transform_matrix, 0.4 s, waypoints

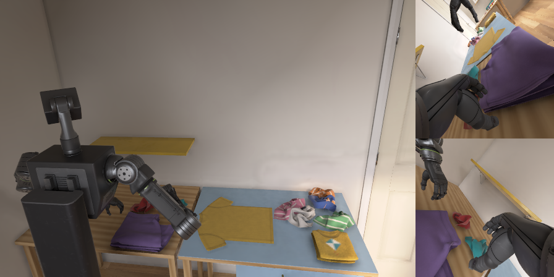R 434 -171 1022, 29 16 -94, 81 47 34, 61, tips 12 3 105, 18 77 106, 3 76 105, -10 76 102, -23 75 92. L 448 108 920, 15 -1 -99, -37 93 -6, 48, tips 13 -9 105, 18 -69 105, 3 -70 105, -11 -70 102, -23 -72 92. Base. Camera -894 -689 1906, 92 16 -36, 16 -99 -5
right matrix: -0.499 0.815 0.295 0.434 0.867 0.471 0.164 -0.171 -0.006 0.337 -0.941 1.022; gripper: 0.061; thumb: 0.012 0.003 0.105; index: 0.018 0.077 0.106; middle: 0.003 0.076 0.105; ring: -0.010 0.076 0.102; little: -0.023 0.075 0.092
left matrix: -0.915 -0.374 0.149 0.448 -0.379 0.925 -0.006 0.108 -0.136 -0.062 -0.989 0.920; gripper: 0.048; thumb: 0.013 -0.009 0.105; index: 0.018 -0.069 0.105; middle: 0.003 -0.070 0.105; ring: -0.011 -0.070 0.102; little: -0.023 -0.072 0.092
base: 0.000 0.000 0.000

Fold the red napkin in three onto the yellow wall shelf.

right matrix: -0.499 0.815 0.294 0.435 0.867 0.471 0.165 -0.172 -0.004 0.337 -0.941 1.022; thumb: 0.013 0.002 0.105; middle: 0.003 0.077 0.105; ring: -0.010 0.077 0.102; little: -0.023 0.078 0.090
left matrix: -0.915 -0.374 0.149 0.449 -0.379 0.925 -0.005 0.107 -0.136 -0.061 -0.989 0.920; index: 0.018 -0.070 0.105; middle: 0.003 -0.070 0.106; little: -0.023 -0.071 0.092
base: 0.022 0.082 -0.069
